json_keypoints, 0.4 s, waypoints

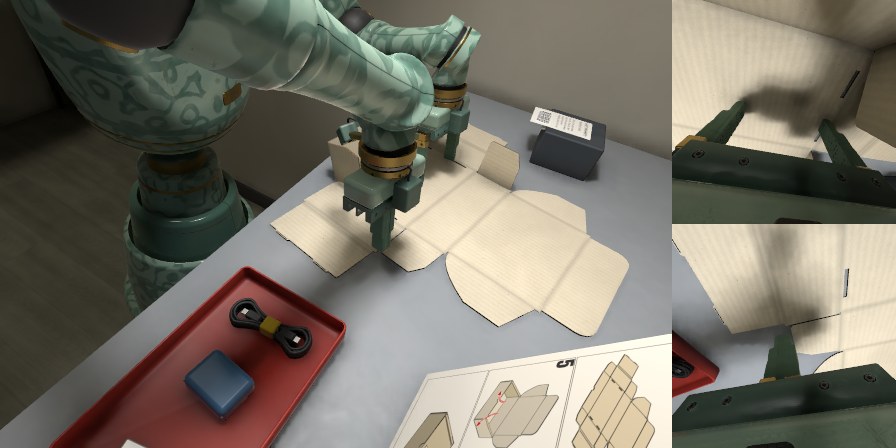R 493 -181 858, 15 -5 -99, 39 92 1, 0. L 530 83 836, 16 -6 -98, 38 92 0, 101. Base. Camera 531 -590 1263, -18 70 -69, 93 35 10
{"right": {"points": [475.3, -174.7, 976.3, 489.0, -190.1, 857.7, 496.8, -171.7, 857.9]}, "left": {"points": [510.9, 90.3, 954.3, 553.4, 138.2, 836.3, 507.2, 26.9, 836.0]}, "base": [0.0, 0.0, 0.000]}

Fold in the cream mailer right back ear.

{"right": {"points": [492.1, -191.6, 974.3, 506.0, -207.2, 855.7, 513.8, -188.8, 855.9]}, "left": {"points": [508.8, 86.5, 936.5, 551.7, 137.9, 819.7, 505.1, 25.5, 816.6]}, "base": [0.0, -0.1, 0.000]}
